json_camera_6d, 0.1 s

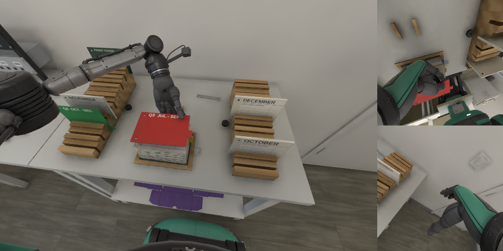R 451 -44 279, 1 59 81, 13 -80 58, 96, tips 15 -12 123, 21 106 124, 4 106 125, -13 107 122, -28 104 102. L -22 -26 453, 38 78 -50, -1 -54 -84, 0, tips 14 -40 124, 24 -53 125, 6 -53 125, -10 -43 56, -22 -42 51. Base. Head 8 45. Camera 464, -2 -60 -80
{"right": {"position": [0.451, -0.044, 0.279], "rotation": [-0.991, -0.101, 0.085, 0.132, -0.804, 0.580], "gripper": 0.096, "thumb": [0.015, -0.012, 0.123], "index": [0.021, 0.106, 0.124], "middle": [0.004, 0.106, 0.125], "ring": [-0.013, 0.107, 0.122], "little": [-0.028, 0.104, 0.102]}, "left": {"position": [-0.022, -0.026, 0.453], "rotation": [0.926, -0.322, 0.197, -0.009, -0.541, -0.841], "gripper": 0.000, "thumb": [0.014, -0.040, 0.124], "index": [0.024, -0.053, 0.125], "middle": [0.006, -0.053, 0.125], "ring": [-0.010, -0.043, 0.056], "little": [-0.022, -0.042, 0.051]}, "base": [0.000, 0.000, 0.000], "head": [0.139, 0.785]}

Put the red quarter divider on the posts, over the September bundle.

{"right": {"position": [0.451, -0.045, 0.279], "rotation": [-0.991, -0.101, 0.085, 0.132, -0.804, 0.580], "gripper": 0.096, "thumb": [0.015, -0.012, 0.123], "index": [0.021, 0.106, 0.124], "middle": [0.004, 0.106, 0.125], "ring": [-0.013, 0.107, 0.122], "little": [-0.028, 0.104, 0.102]}, "left": {"position": [-0.022, -0.025, 0.455], "rotation": [0.922, -0.355, 0.151, -0.070, -0.540, -0.839], "gripper": 0.000, "thumb": [0.015, -0.055, 0.119], "index": [0.022, -0.046, 0.122], "middle": [0.005, -0.047, 0.122], "ring": [-0.011, -0.043, 0.056], "little": [-0.021, -0.041, 0.052]}, "base": [0.000, 0.000, 0.000], "head": [0.140, 0.784]}
